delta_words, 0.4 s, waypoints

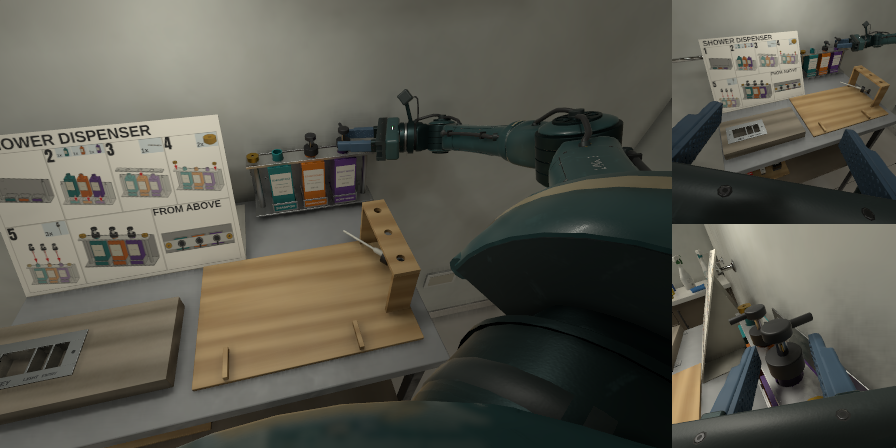R 21 359 648, -98 13 16, 16 0 99, 46. L -402 130 -117, 16 32 93, 96 18 -22, 110. Base. Head -40 44. Camera 535, 0 69 72, 100 0 0

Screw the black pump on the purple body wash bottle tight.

R right 12 up 14 near 2 cw 1 tipright 1 close 5 B500500500
